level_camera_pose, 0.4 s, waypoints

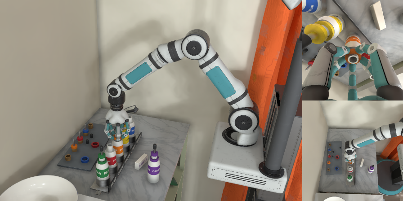R -132 847 1243, 0 100 0, -41 0 -91, 34, tips 0 -24 146, 24 -8 146, 15 21 146, -15 20 146, -23 -7 146. Base. Camera 995, 2 46 89, 100 -4 0
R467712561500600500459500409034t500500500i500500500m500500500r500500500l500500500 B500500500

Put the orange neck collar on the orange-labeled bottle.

R467714561500600500459500409019t500510496i485505493m493487493r508487493l515505493
